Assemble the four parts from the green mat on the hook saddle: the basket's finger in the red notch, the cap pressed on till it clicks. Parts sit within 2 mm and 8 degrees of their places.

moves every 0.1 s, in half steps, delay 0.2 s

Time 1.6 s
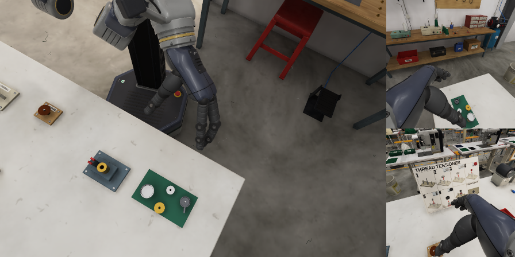C569 R374611335529580448409507460096t515488623i521606624m504606625r487607622l472604602e401637404 L500595283468579447417504555096t515512623i521394624m504394625r487393622l472396602e459617362

B508517473
B504509484
hold
hold
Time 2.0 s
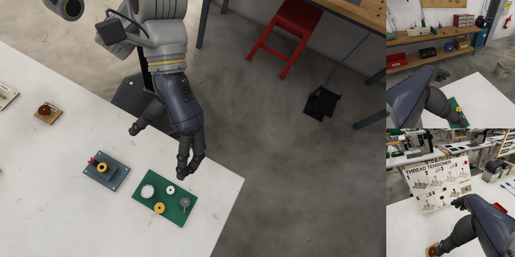C569 R374611337524580446405507470096t515488623i521606624m504606625r487607622l472604602e409637404 L493596273463579451423504564096t515512623i521394624m504394625r487393622l472396602e461617355

hold
hold
hold
hold
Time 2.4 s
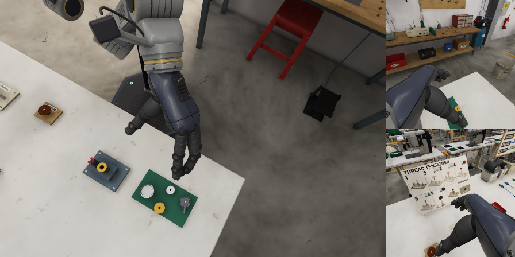C569 R373611338524580445405508470096t515488623i521606624m504606625r487607622l472604602e409637404 L492595273463579451423504564096t515512623i521394624m504394625r487393622l472396602e461617354

Li499500500m500504500
Li498500500m500524497r500516501l500505502
Li496500500m501551480r500543492l502529507
Li495500500m502555456r502562465l506558491
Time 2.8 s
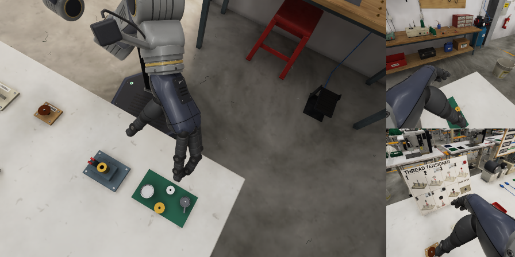C569 R373611338524580445405508470096t515488623i521606624m504606625r487607622l472604602e409637404 L492595273463579451423504564096t515512623i521394624m504396625r487393622l472396602e461617354

Lm502535456r503549448l507559463
Lm501513473l505534455
Lr501504480l501508466
Lm500501495r500500495l500500489
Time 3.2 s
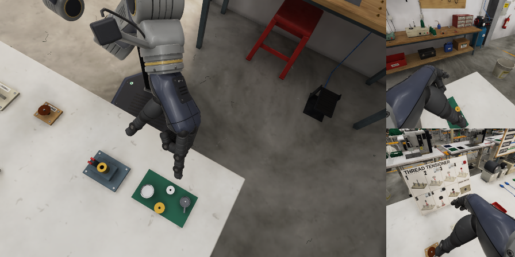C569 R373611338524580445405508470096t515488623i521606624m504606625r487607622l472604602e409637404 L492595273463579451423504564071t515512623i515396624m506455579r490460575l479462574e461617354

Lt500498501i500502501r500499495l500499495
L502512499498504501500t500490501i500511501
L503532497499510503500t500488501i500512501
L506558492497516505500t500487501i500512500
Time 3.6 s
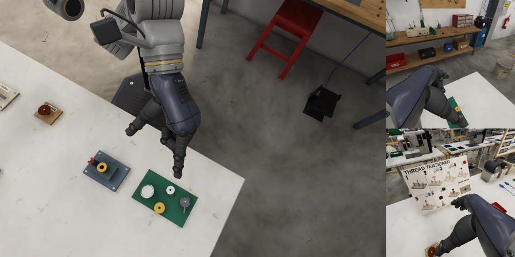C569 R373611338524580445405508470096t515488623i521606624m504606625r487607622l472604602e409637404 L492595273463579451424504564069t515511623i515398625m506456575r490460568l478461561e461617354

L510578486496522506500i500510500
L512590485494528508500i500511500
L512592485494532508500t500497498i500504500
L511592488495532510500t500492499i500504499
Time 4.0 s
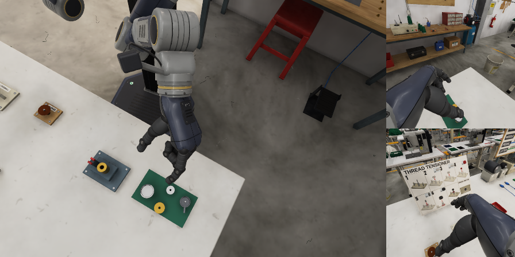C569 R373611338524580445405508470096t515488623i521606624m504606625r487607622l472604602e409637404 L493613270451575456436503577045t515496625i515416626m506456574r490460566l478461560e475629364

L509592489495532510500t500494500i499500500e567526536
L509592489497532510500t500494500i500510499m500500499r500500499l501500499e552516522
L508592491497532510500t500499500i500501500m501500500r499500500l501500500e539510510
L508594491497530510500t500494500i501506500m500500499r499500500
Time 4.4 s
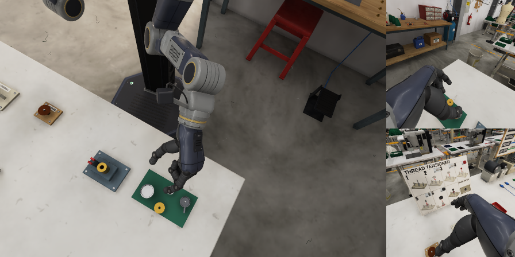C569 R373611338524580445405508470096t515488623i521606624m504606625r487607622l472604602e409637403 L494630267438571467454502589038t515490624i515419625m506456574r490460566l478461560e488634370

L506594492499528509500t500498500i500496500m500500501r500500501
L504578494499522509500
L503554497497514505500
L502530499499508503500
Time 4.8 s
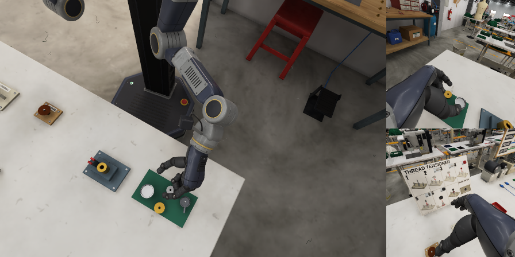C569 R373611338524580445405508470096t515488623i521606624m504606625r487607622l472604602e409637404 L495651266427566481475500597032t515486625i515422625m506457574r490460566l479461560e493635369

hold
hold
hold
hold
